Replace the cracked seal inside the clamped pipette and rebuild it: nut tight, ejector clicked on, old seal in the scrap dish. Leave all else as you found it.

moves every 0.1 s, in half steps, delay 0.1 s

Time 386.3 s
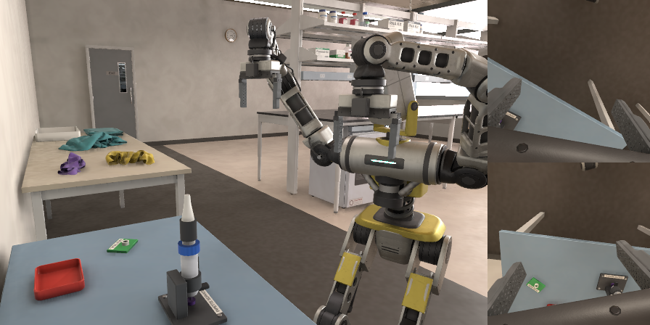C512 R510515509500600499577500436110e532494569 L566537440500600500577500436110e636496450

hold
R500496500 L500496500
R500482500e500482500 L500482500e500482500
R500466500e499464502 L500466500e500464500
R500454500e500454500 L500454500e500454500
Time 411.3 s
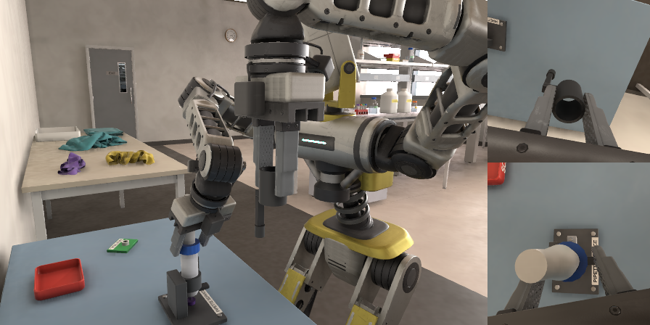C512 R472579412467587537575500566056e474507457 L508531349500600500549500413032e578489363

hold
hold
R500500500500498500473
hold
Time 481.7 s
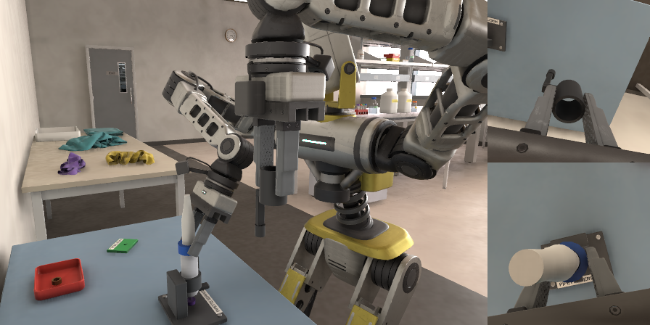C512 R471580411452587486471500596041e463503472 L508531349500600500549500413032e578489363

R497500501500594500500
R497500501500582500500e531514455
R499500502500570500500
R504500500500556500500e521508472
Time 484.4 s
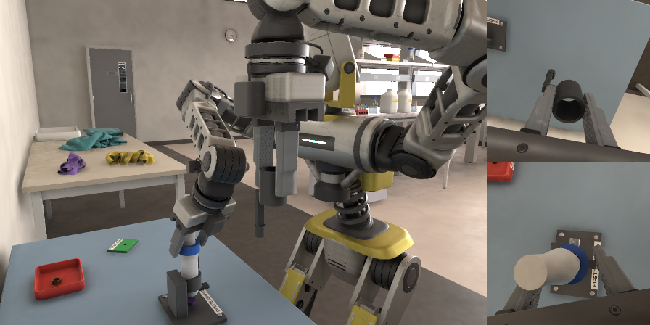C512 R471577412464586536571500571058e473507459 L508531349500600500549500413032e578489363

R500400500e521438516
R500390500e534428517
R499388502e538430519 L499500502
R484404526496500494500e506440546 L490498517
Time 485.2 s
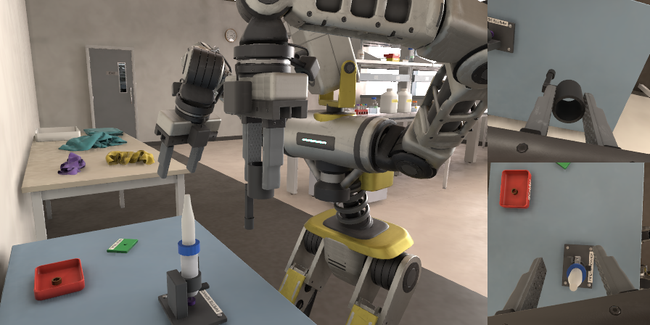C512 R462541425473592527571500570058e468485485 L502530360500600500549500413032e572487366

R429484602480500480500 L440494607e441476544
R431484603480500480500 L439492609e437480549
R429484602482502481500 L439492609e433484551
R433486597481502483500 L439494609e433488558
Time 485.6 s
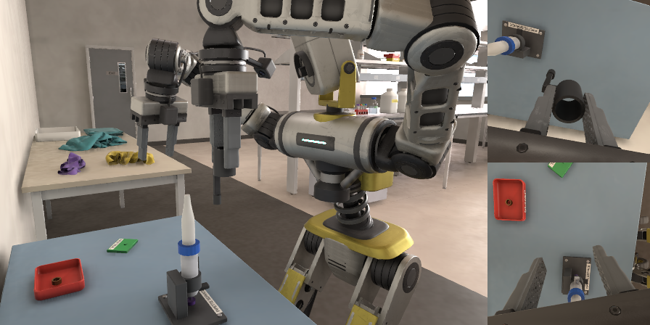C512 R446538446487598513571500571058e458490514 L489529382500600500549500413032e558482376

R438486591483500484500 L439496609e431494561
R450488574487500485500 L443506604e433502562
R461492553491500490500 L447522595e439508558
R479496528495500496500 L463552564e456516531
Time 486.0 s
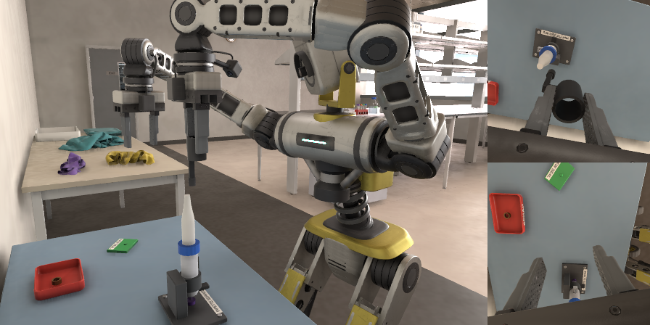C512 R434535464499600501571500570058e457497531 L476529405500600500549500413032e544482390

L481580533e475520502
L494594508e488524484
R501500498 L500594500e489526480
L500584500e490524483
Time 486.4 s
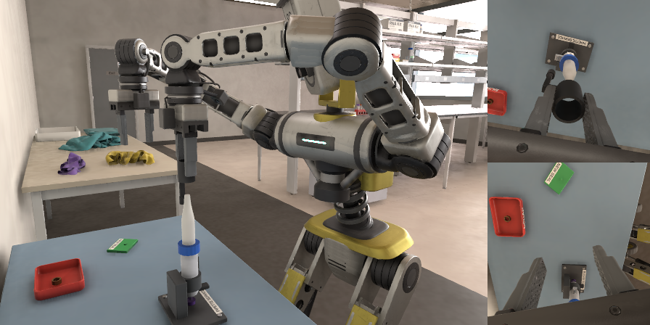C512 R432535466500600500571500571058e457498532 L472546412500600500549500413032e540487388

L501572498e488522488
L501562498e489520491
L501556498e490518493
L500544500
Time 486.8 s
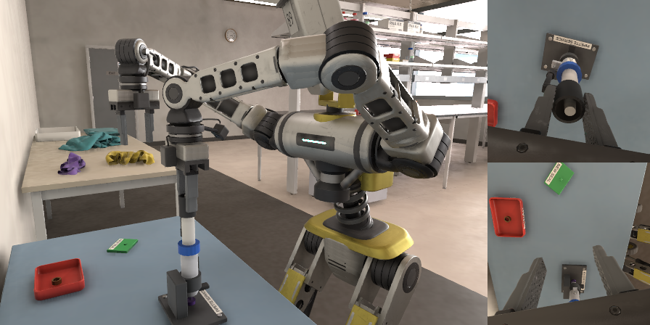C512 R432535466500600500571500570058e457497532 L472562411500600500549500413032e538492386

L500532500
L500524500
L500520500
L500514500
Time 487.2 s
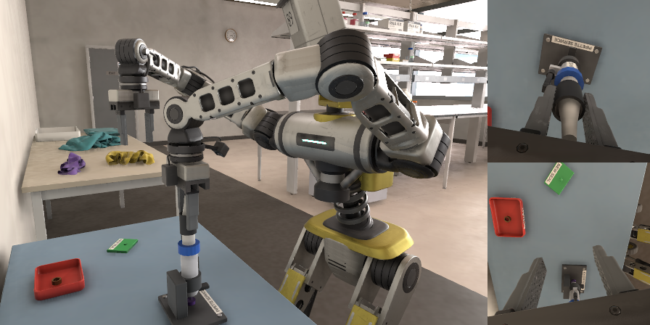C512 R432535466500600500571500570058e457497532 L472568411500600500549500413032e536494385

hold
hold
hold
L500508500
L500516500
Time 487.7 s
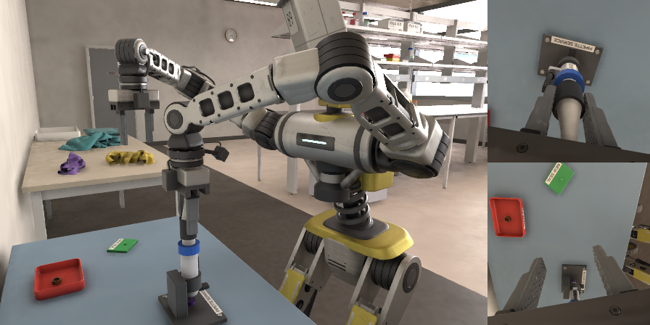C512 R432535466500600500571500570058e457497532 L472570411500600500549500413032e536494385

L500520500
L500526500
L500532500
L499536502
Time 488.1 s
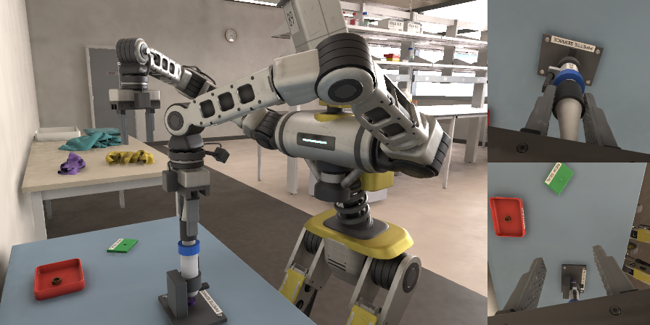C512 R433535466500600500571500570058e457497532 L472571411499600500549500413032e536495385

L499536502
L499534502
L501524503
L501514503
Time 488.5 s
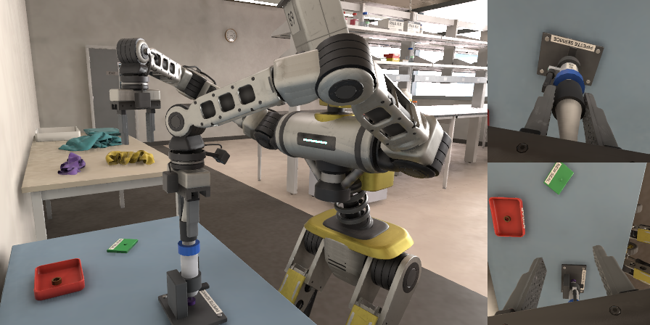C512 R433535466500600500571500570058e457498532 L472571411499600499549500413032e536495385

L501504503
L501496503
L499494502
hold
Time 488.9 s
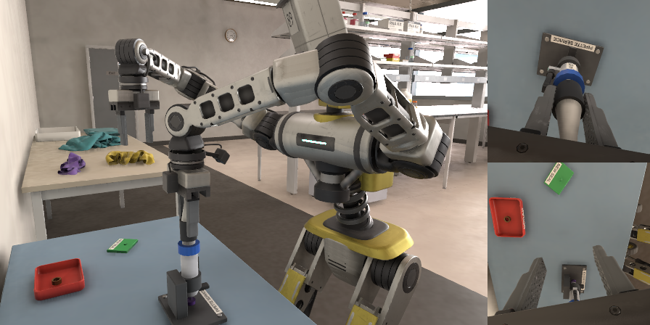C512 R432535466500600500571500570058e457498532 L472571411499600499549500413032e536495385

hold
hold
L500500500500500500500
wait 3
L500500500500500500524
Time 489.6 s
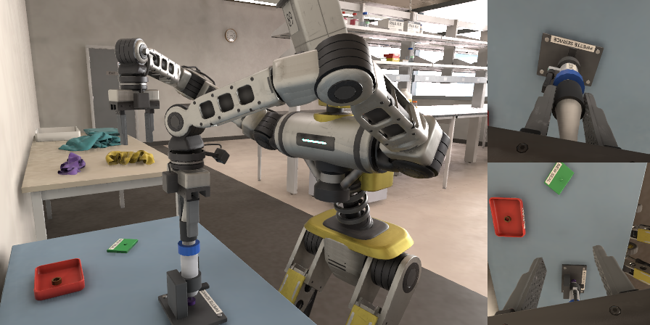C512 R432535466500600500571500570058e457497532 L472571411499600500549500413032e536495385

hold
hold
hold
L500498500
L500478500501502498500
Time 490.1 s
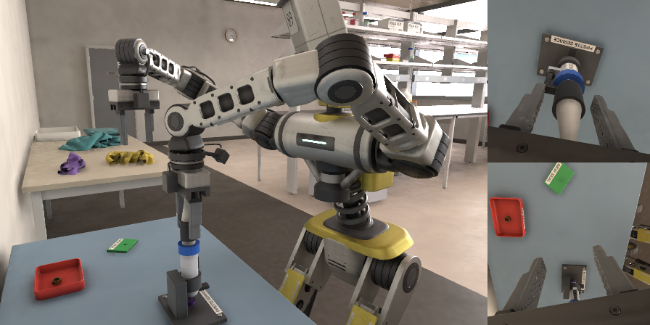C512 R432535466500600500571500570058e457497532 L472571411499600500549500413056e536495385

L499452502
L499426502
L502406501
L511398494e526462510
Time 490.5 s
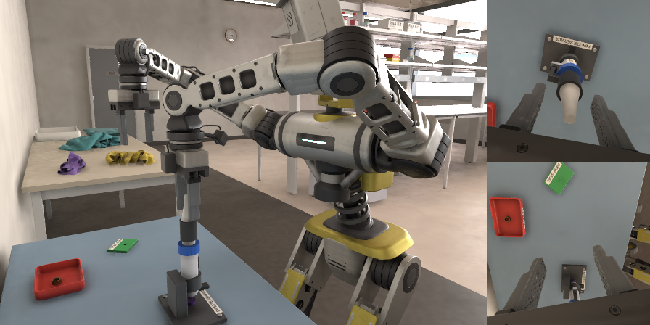C512 R432535466500600500571500570058e457497532 L472556412500600500548500413056e539490386

L525402487e538458504
L557426470e561462477
L589458456e585468450
L603480449e598478443
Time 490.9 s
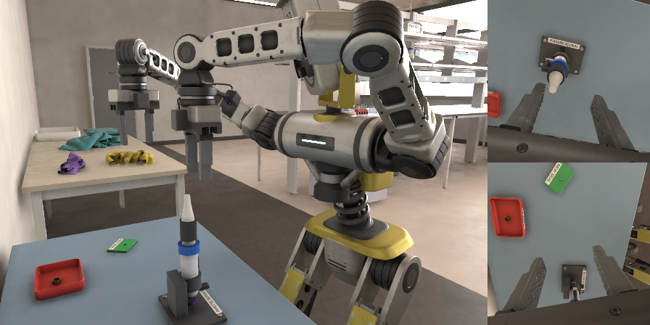C512 R432535466500600500571500570058e457498532 L484540406500600500548500412056e552482381

L598486452e594488450
L579490460e576496462
L556494472e555500474
L531498485
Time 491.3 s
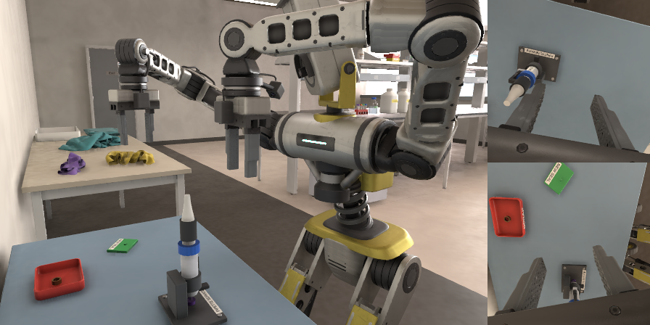C512 R432535466500600500571500570058e457498532 L501537398499600500548500413056e569481373

L511500494
hold
hold
hold
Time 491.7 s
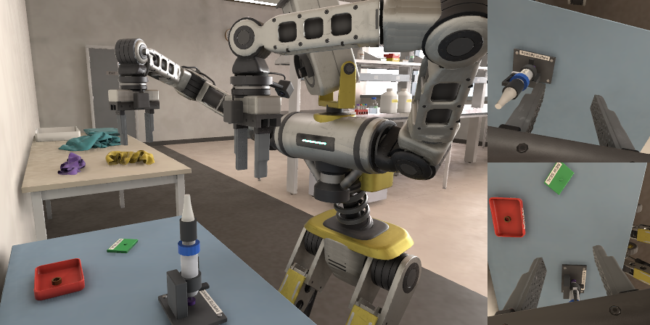C512 R432535466500600500571500570058e457498532 L502537397500600500548500413056e570481372

hold
L500500500
hold
hold
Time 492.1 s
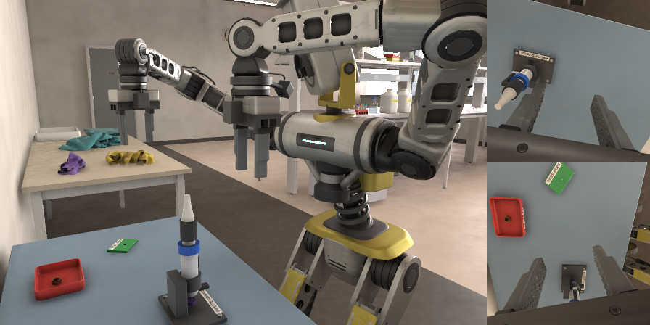C512 R432535466500600500571500570058e457498532 L502537397500600500548500413056e570481372

hold
hold
hold
hold
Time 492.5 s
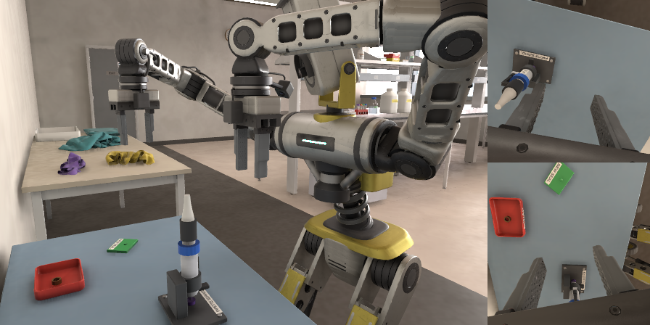C512 R432535466500600500571500570058e457498532 L502537397500600500548500413056e570481372

done
